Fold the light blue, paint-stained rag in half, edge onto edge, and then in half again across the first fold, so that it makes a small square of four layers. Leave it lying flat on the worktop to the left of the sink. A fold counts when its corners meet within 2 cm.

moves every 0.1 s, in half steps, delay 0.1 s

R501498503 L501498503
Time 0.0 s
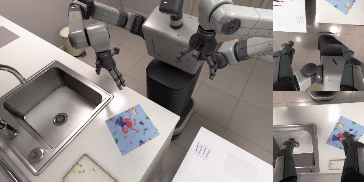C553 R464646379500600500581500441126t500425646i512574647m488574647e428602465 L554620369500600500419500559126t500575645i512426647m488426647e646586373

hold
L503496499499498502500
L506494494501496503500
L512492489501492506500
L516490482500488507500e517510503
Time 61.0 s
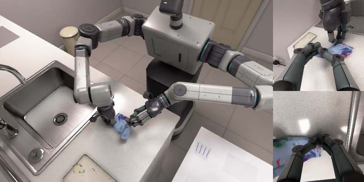C553 R460685344496600499424497565000t500497645i512502647m488501646e435625435 L488662333414536464482545588000t500502645i512498647m488494647e630625337

hold
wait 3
R499496502t500504497i500497497m500498498
Rt500491500i500510499m500510500
Rt500483500i500516499m500517500
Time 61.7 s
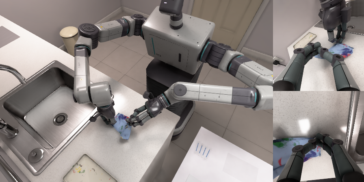C553 R460684344496600499424497565000t500496645i512503647m488502646e435625435 L488662333414536464482545588000t500502645i512498647m488494647e630625337

R500496504t500483501i500518501m500518501
Ri500513501
hold
Rt500498500
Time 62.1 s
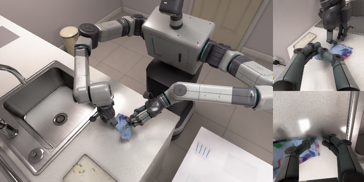C553 R460684344496600499424497565023t500479646i512520647m488519647e435625435 L488662333414536464482545588000t500502645i512498647m488494647e630625337

hold
R501496503
R501494503
R501490503
R500488504
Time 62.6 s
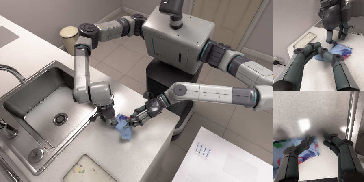C553 R460684344496600499424497565026t500478646i512521647m488521647e435625435 L488662333414536464482545588000t500502645i512498647m488494647e630625337

R497484505
R493480507e503488502
R488478511e501488503
R487478513
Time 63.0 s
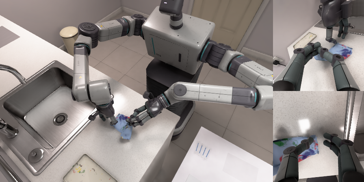C553 R459681344496600499424497565026t500478646i512521647m488521647e435622436 L488662333414536464482545588000t500502645i512498647m488494647e630625337

R491488511
hold
hold
hold
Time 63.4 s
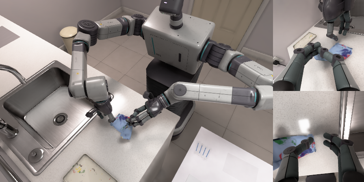C553 R458679345496600499424497565026t500478646i512521647m488521647e435622437 L488662333414536464482545588000t500502645i512498647m488494647e630625337

R505496503500516486500t500503500i500497500m500496500
R508494505498534470500t500505500i500494500m500494500
R509496508497546460500t500505500
R511498509496550457500t500505500i500494500m500494500
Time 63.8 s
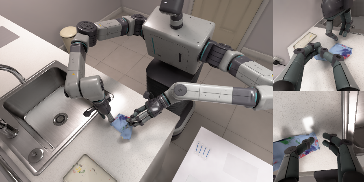C553 R460678346513599497439510579018t500482646i512517647m488516647e431626440 L488662333414536464482545588000t500502645i512498647m488494647e630625337

R514498509497552456500t500505500i500494500m500494500
R514500509497552456500t500505500i500494500m500494500
R514502509495552455500t500505500i500494500m500494500
R514504509495552455500t500505500i500494500m500494500
